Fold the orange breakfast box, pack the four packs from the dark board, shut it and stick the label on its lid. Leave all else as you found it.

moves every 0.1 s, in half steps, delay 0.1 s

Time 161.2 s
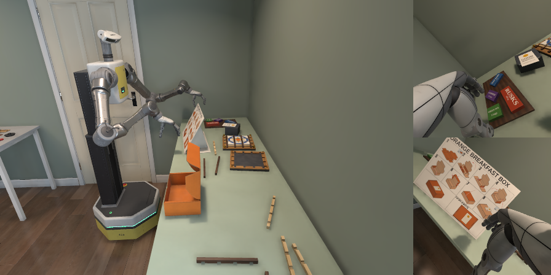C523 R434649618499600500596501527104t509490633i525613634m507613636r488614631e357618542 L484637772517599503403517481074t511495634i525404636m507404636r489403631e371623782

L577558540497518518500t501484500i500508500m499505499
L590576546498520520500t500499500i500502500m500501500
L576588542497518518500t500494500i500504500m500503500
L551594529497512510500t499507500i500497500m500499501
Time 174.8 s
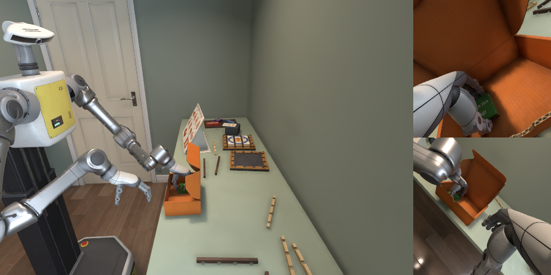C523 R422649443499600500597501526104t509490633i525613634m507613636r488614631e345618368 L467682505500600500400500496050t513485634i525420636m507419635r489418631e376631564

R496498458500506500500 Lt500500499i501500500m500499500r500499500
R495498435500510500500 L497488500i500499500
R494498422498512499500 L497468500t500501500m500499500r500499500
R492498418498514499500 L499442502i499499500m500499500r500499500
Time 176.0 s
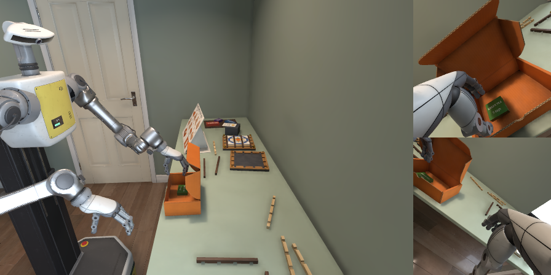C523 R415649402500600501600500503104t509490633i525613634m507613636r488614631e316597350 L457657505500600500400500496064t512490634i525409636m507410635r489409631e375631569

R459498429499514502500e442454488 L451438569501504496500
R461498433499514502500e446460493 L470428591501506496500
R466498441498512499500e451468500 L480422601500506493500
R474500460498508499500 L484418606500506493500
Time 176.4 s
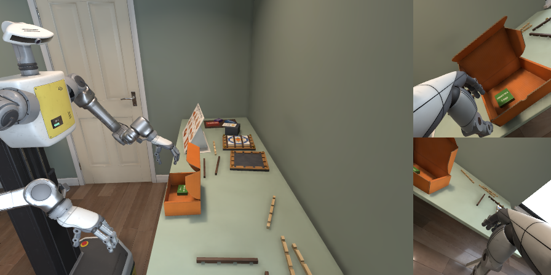C523 R406649385500600501600500493104t509490633i525613634m507613636r488614631e301586348 L446643520505600500400505500063t512489634i525409636m507409635r488409631e368631585

L484416606501508491500e485466590
R497498498 L484418606500508493500
L485418607500506493500
L485418604500506493500
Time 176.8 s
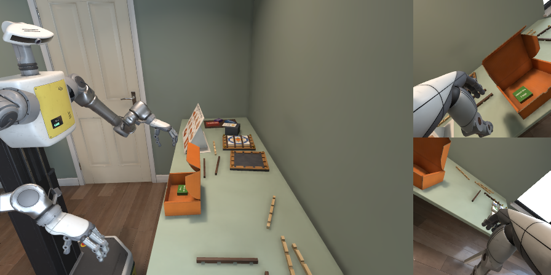C523 R404649381500600500600500490104t509490633i525613634m507613636r488614631e299584348 L443626541511599499401511505063t512489634i525409636m507409635r488409631e363624603

L484420602501508491500
L486432586500506493500
L488448565499504494500
L492470539500502497500
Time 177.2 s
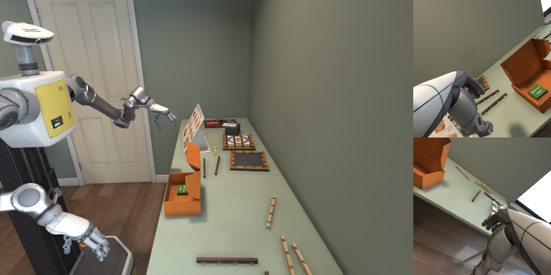C523 R404649381500600500600500490104t509490633i525613634m507613636r488614631e299584348 L441611560516599498402517509063t512489634i525409636m507409635r488409631e358616617

L497488518
hold
hold
L497498500
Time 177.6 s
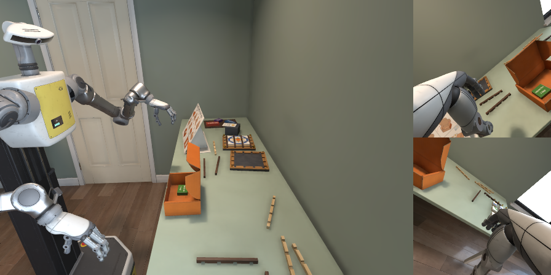C523 R404649381500600500600500490104t509490633i525613634m507613636r488614631e299584348 L441609563517599498402517510063t512489634i525409636m507409635r488409631e357615618

hold
hold
R496498502 L497498505
hold
hold
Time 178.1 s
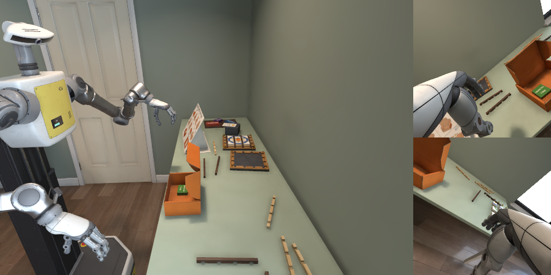C523 R404649381500600500600500490104t509490633i525613634m507613636r488614631e299584348 L441609564517599498402517510063t512489634i525409636m507409635r488409631e357615618

hold
hold
B501504500
B503510499
B505517498
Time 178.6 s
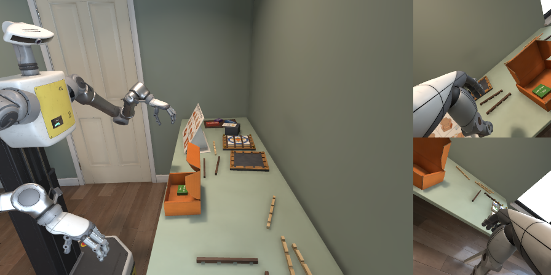C523 R404650382500600500599500490104t509490633i525613634m507613636r488614631e299584350 L441608564517599498402517510063t512489634i525409636m507409635r488409631e357615620

B507524498
B509531498
B510538497
B512544497
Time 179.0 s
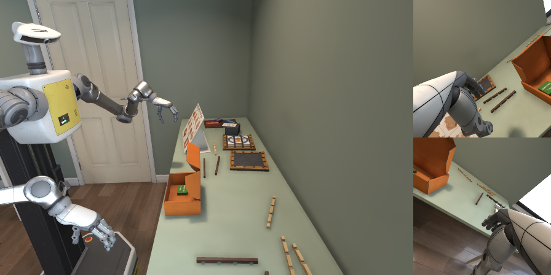C523 R407649394500600500599500489104t509490633i525613634m507613636r488614631e301585362 L444609576517599498402517511063t512489634i525409636m507409635r488409631e361615632

B514549496
B515554496
B516559495
B518563495
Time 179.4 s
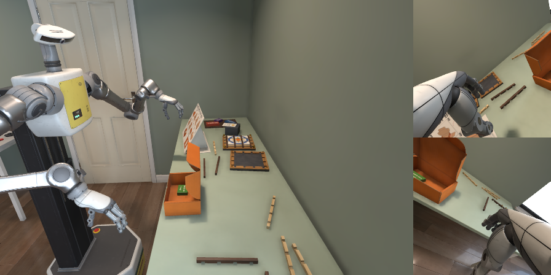C523 R411649415500600500599500488104t509490633i525613634m507613636r488614631e305584384 L451609596517599498402517512063t512489634i525409636m507409635r488409631e368615653

B519566495
B520570495
B520571494
B521573494
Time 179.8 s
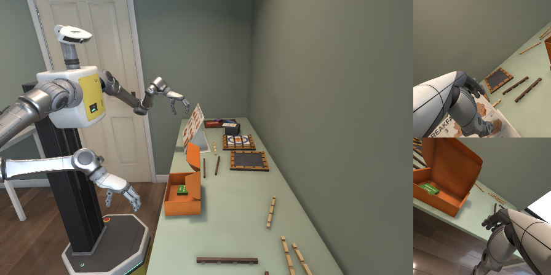C523 R417649442500600500599500487104t509490633i525613634m507613636r488614631e310584412 L459609623517599498402517514063t512489634i525409636m507409635r488409631e377615680

B521574494
B521575494
B521574494
B521573495
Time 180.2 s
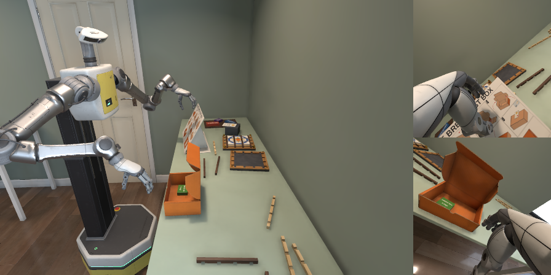C523 R423649471500600500599500485104t509490633i525613634m507613636r488614631e316584443 L469609651517599497403517515063t512489634i525409636m507409635r488409631e388615710

B520571495
B519569495
B518565495
B518562495
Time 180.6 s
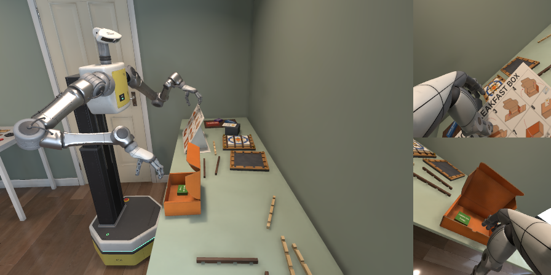C523 R430649498500600500599500484104t509490633i525613634m507613636r488614631e322584471 L478609677517599497403517517063t512489634i525409636m507409635r488409631e398615737

B516557495
B515552496
B513547496
B512542497
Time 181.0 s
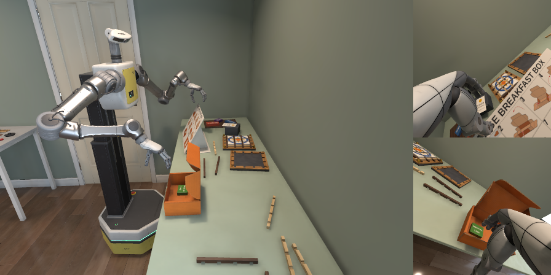C523 R436649519500600500598500482104t509490633i525613634m507613636r488614631e328584493 L486609697517599497403517518063t512489634i525409636m507409635r488409631e407615758

B510535497
B508529498
B506522498
B504515499
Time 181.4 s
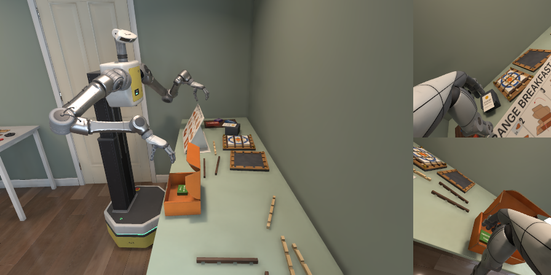C523 R438649530500600500598500482104t509490633i525613634m507613636r488614631e330584504 L490609708517599496403517518063t512489634i525409636m507409635r488409631e411615768

B502507499
hold
hold
hold
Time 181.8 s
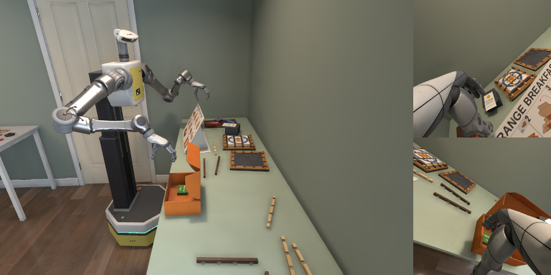C523 R439649532500600500598500481104t509490633i525613634m507613636r488614631e331584508 L491609710517599497403517519063t512489634i525409636m507409635r488409631e412615772

hold
hold
L508504527502510501500t500502500i500498500m500498500r500497500
L518508554502522501500t499506500i500495500m500494500r500494500
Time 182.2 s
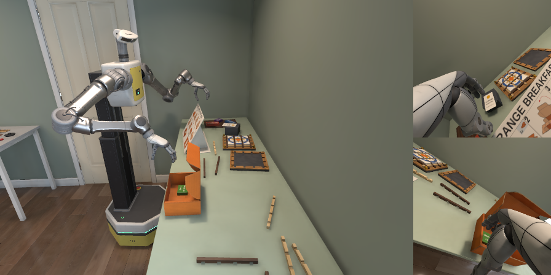C523 R439649532500600500598500481104t509490633i525613634m507613636r488614631e331584508 L492609711516599497404517521064t512489634i525409636m507409635r488408631e411614773

L532516586503536502500i500495500
L539522608504546505500
L545528620505552506500e468434563
L545536620504556505500e486438547
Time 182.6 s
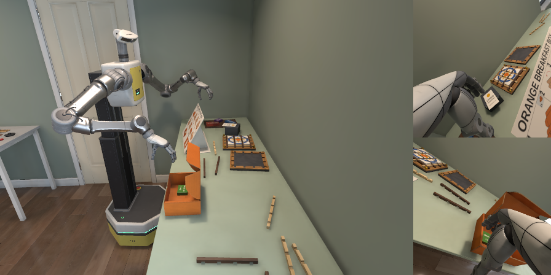C523 R439649532500600500598500481104t509490633i525613634m507613636r488614631e331584508 L499614731511599496414512549074t511495634i525404636m507404635r488403631e404603786

L543556609505562503500e508450527
L538576595507566505500e533464509
L532598579508570506500e554484487
L525612565508570506500
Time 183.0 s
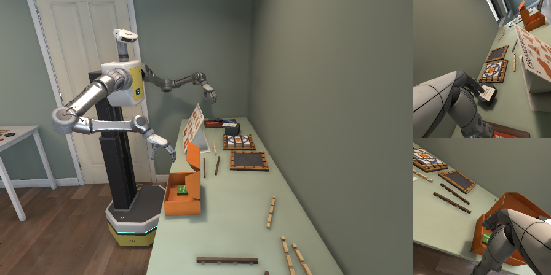C523 R439649532500600500598500481104t509490633i525613634m507613636r488614631e331584508 L507629751505600496445506583075t511495634i525404636m507404635r488403631e409595789

L520620551508568506500
L516620543508560506500
L511614530508544503500
L503606520506528502500
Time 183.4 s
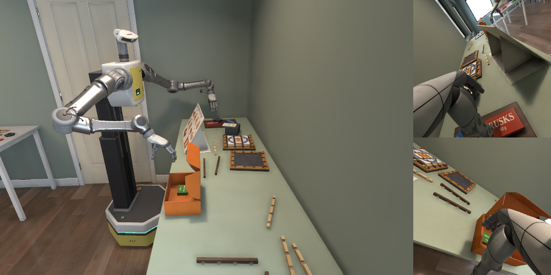C523 R439649532500600500598500481104t509490633i525613634m507613636r488614631e331584508 L511654760500600498483502599075t511495634i525404636m507404635r488403631e425597779

L499588509504514501500
L498564503
L497534500
hold
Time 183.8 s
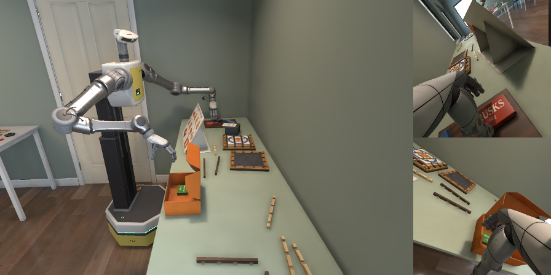C523 R439649532500600500598500481104t509490633i525613634m507613636r488614631e331584508 L511667761499600499489501599075t511495634i525404636m507404635r488403631e429600773

L497500500
hold
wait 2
L500498500
hold
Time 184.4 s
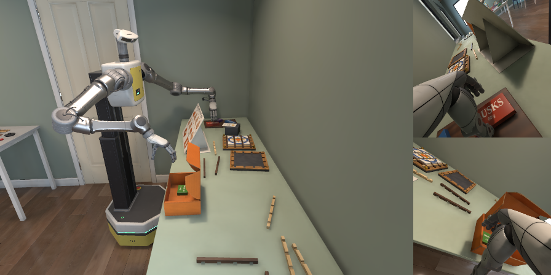C523 R439649532500600500598500481104t509490633i525613634m507613636r488614631e331584508 L511668761499600500489500599075t511495634i525404636m507404635r488403631e429600772

hold
L498498499
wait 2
L498514503500498500500
L498532503
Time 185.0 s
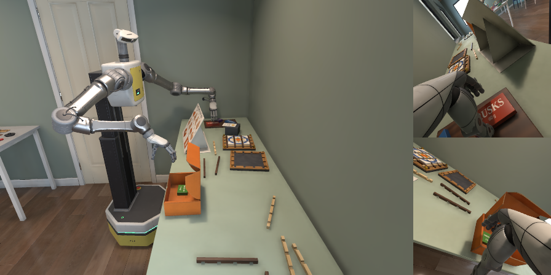C523 R439649532500600500598500481104t509490633i525613634m507613636r488614631e331584508 L512669761499600500489500599075t511495634i525404636m507404635r488403631e430600772

L498542503500498500500
L499538502
L500534500
L498530499
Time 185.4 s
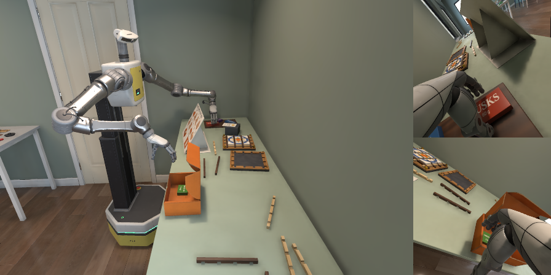C523 R439649532500600500598500481104t509490633i525613634m507613636r488614631e331584508 L512677761499600500488500599075t511495634i525404636m507404635r488403631e432602769

L496518499
L497506500
hold
hold
L497498500t500498500m500502500r500502500
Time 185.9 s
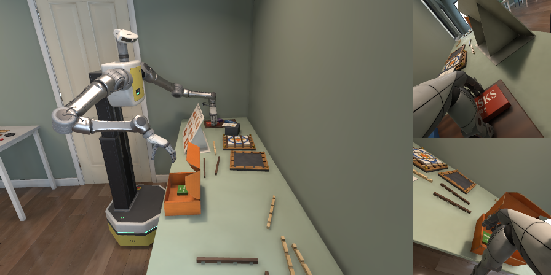C523 R439649532500600500598500481104t509490633i525613634m507613636r488614631e331584508 L512680761499600500488500599075t511495634i525404636m507404635r488403631e433603766

Lt501495500i500503500m500505500r500505500
Lt501495500r500505500
Lt501495500i500503500m500505500r500505500
Lt501496500i500504500m500505500r500505500
Lt501496500m500505500r500505500
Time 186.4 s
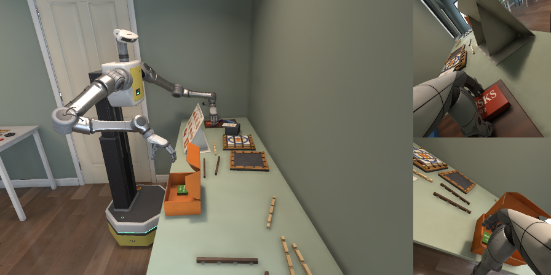C523 R439649532500600500598500481104t509490633i525613634m507613636r488614631e331584508 L512680761499600500488500599064t512489634i525407636m507410635r488410631e433603766

Lt501496500i500504500m500505500r500505500
Lt501496500i500504500m500505500r500505500
Lt501496500i500504500m500505500r500505500
Lt500501500i500505500m499500500r500505500
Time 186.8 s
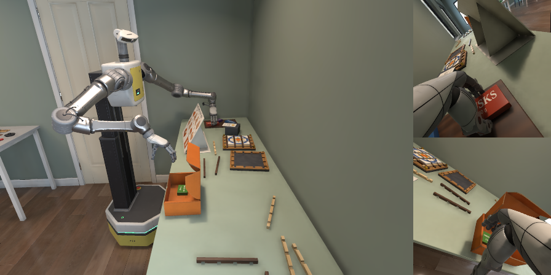C523 R439649532500600500598500481104t509490633i525613634m507613636r488614631e331584508 L512680761499600500488500599055t513485634i525412636m507415636r488416631e433603766

Li500505500m500499500r500499500
Li500505500
Lt500499500i500501500m500501500r500501500
Lt500493500i500502500m500502500r500501500
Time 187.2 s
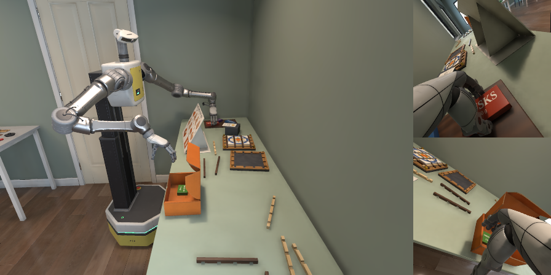C523 R439649532500600500598500481104t509490633i525613634m507613636r488614631e331584508 L512680761499600500488500599055t512487634i525417636m507415636r488416631e433603766

Lt501488499i500505499m500504499
Lt501485499i500507499m500504499r500502500
Lt501487499i499508499
Lt501486498i499509498m500505499
Lt501487498r500503499
Lt501486498
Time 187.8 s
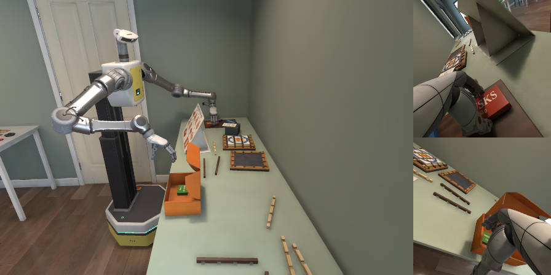C523 R439649532500600500598500481104t509490633i525613634m507613636r488614631e331584508 L512680761499600500488500599051t513485634i525418635m507417635r488417631e433603766

L497494500t501486498i500508499
L497474500t501486498
L497448500t501486498
L497424500t501486498i499508499
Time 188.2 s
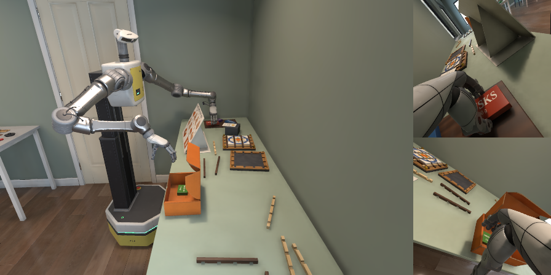C523 R439649532500600500598500481104t509490633i525613634m507613636r488614631e331584508 L512677762499600500488500599051t513485634i525418635m507418635r488418631e432603767

L497406498498498499500t501486498
L496390495498492499500t501486498
L495382489498486499500t501486498e466468547
L492378477495470497500t501486498
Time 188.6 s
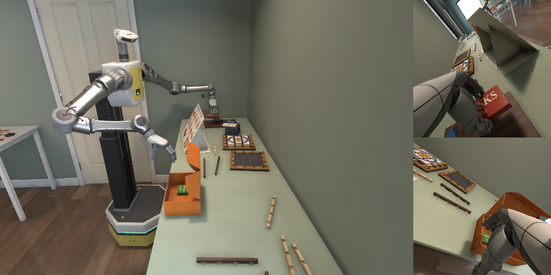C523 R439649532500600500598500481104t509490633i525613634m507613636r488614631e331584508 L511654760501600500483500599051t513485634i525418635m507418635r488418631e424597778

L485378465493452495500t501486498
L481376455492438494500t500486498
L478378445490432493500t500486498
L474388430490430493500t500486498
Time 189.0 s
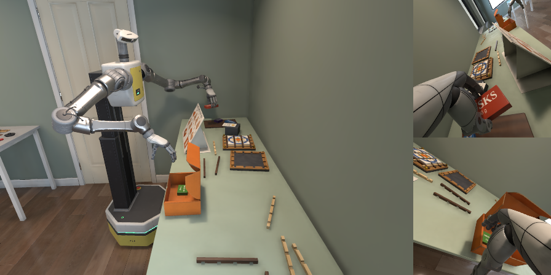C523 R439649532500600500598500481104t509490633i525613634m507613636r488614631e331584508 L508629752505600497446505584051t513485634i525418635m507418635r488418631e410594789

L471400413490428493500t500486498e456516510
L466420395491432491500t500486498e480538486
L463438383491438491500t500486498e505554465
L460452376493442493500t500486498e531560449
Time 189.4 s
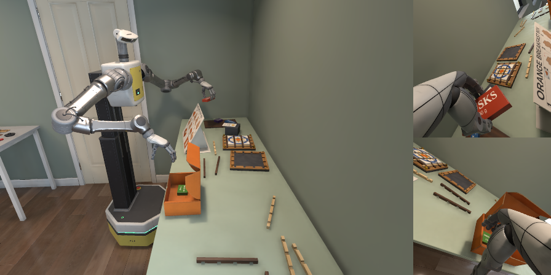C523 R439649532500600500598500481104t509490633i525613634m507613636r488614631e331584508 L502612732512599496414512550051t513485634i525418635m507418635r488418631e405599788

L461460382493448493500t500486498e552560434
L466470402493458495500t500486498e555548436
L476480429495472497500t500486498
L487490464498486499500t500486498
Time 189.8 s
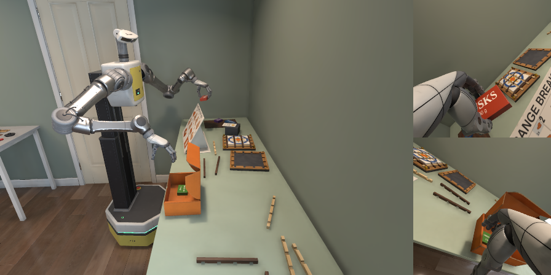C523 R439649532500600500598500481104t509490633i525613634m507613636r488614631e331584508 L496606713517599496404517522051t513485634i525418635m507418635r488418631e413608778

Lt500486498
L499498502499500502500t500486498
Lt500486498
Lt500486498
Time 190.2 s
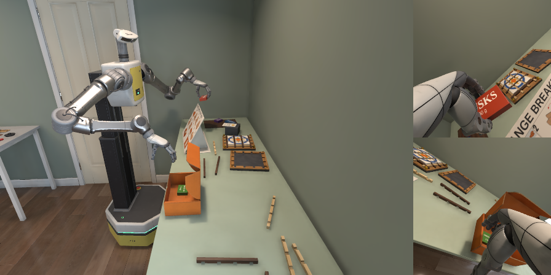C523 R439649532500600500598500481104t509490633i525613634m507613636r488614631e331584508 L495605710517599496403517519051t513485634i525418635m507418635r488418631e416609774

L497500500t500486498 B499496500
Lt500486498 B497490501
Lt500486498 B495483501
Lt500486498 B493477502
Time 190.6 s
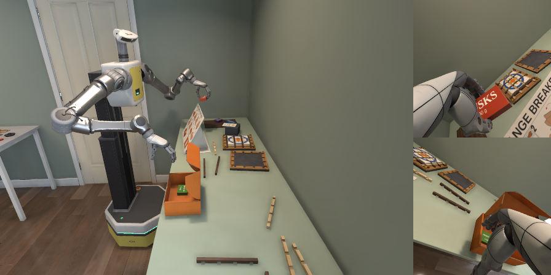C523 R439649530500600500598500482104t509490633i525613634m507613636r488614631e330584506 L495606708517599496403517519051t513485634i525418635m507418635r488418631e416610773

Lt500486498 B492469502
Lt500486498 B490462503
Lt500486498 B488456503
Lt500486498 B486451504
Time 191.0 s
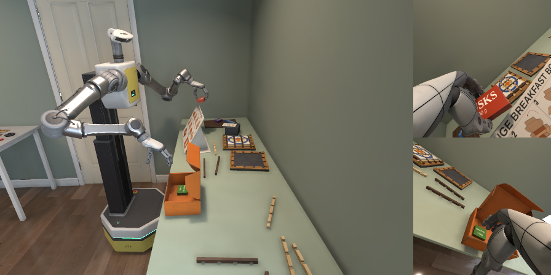C523 R434649515500600500598500482104t509490633i525613634m507613636r488614631e326584489 L489606694517599496403517518051t513485634i525418635m507418635r488418631e409610757

Lt500486498 B484446504
Lt500486498 B483441504
Lt500486498 B482436504
Lt500486498 B482433505
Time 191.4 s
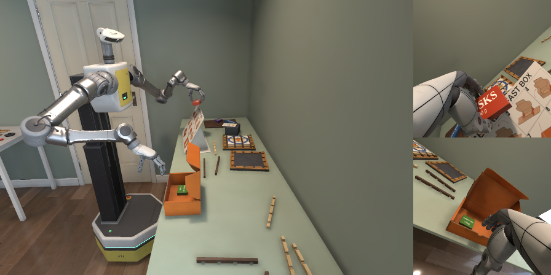C523 R428649493500600500599500483104t509490633i525613634m507613636r488614631e320584466 L480606672517599497403517517051t513485634i525418635m507418635r488418631e400610734

Lt500486498 B480430505
Lt500486498 B480429505
Lt500486498 B479427505
Lt500486498 B480426505
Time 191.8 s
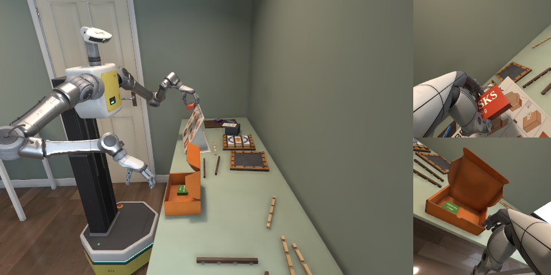C523 R421649464500600500599500485104t509490633i525613634m507613636r488614631e313584437 L470606645517599497403517515051t513485634i525418635m507418635r488418631e389610706

Lt500486498 B479426505
Lt500486498 B480427505
L499498502t500486498 B480428506
Lt500486498r501501500 B481431505
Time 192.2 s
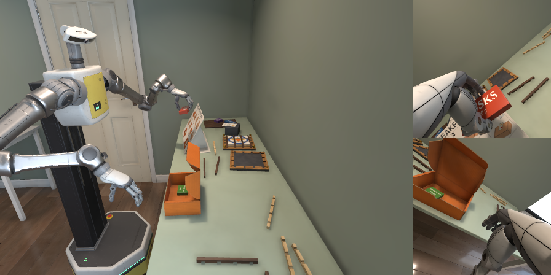C523 R414649436500600500599500486104t509490633i525613634m507613636r488614631e307584406 L461606617517599497402517514051t513485634i525418635m507418635r488418631e379610677

Lt500486498 B481433505
Lt500486498 B482437504
Lt500486498r500502500 B483440505
Lt500486498 B484445504
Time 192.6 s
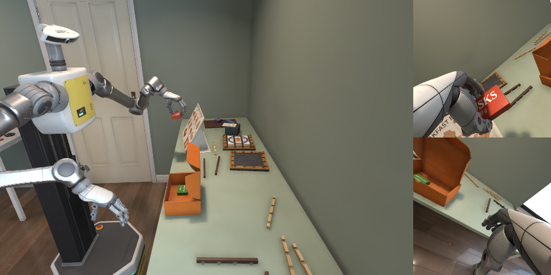C523 R408649411500600500599500488104t509490633i525613634m507613636r488614631e302584380 L452605592517599498402517513051t513485634i525418635m507418635r489417631e370609652

Lt500486498 B486450504
Lt500486498 B488456503
Lt500486498 B490463503
Lt500486498 B491469502
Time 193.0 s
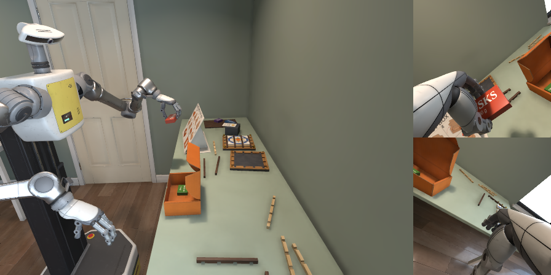C523 R404649394500600500599500489104t509490633i525613634m507613636r488614631e299584365 L447605576517599498402517512051t513485634i525418635m507418635r489418631e365609637

Lt500486498 B493476501
Lt500486498 B495482501
Lt500486498 B497490501
Lt500486498
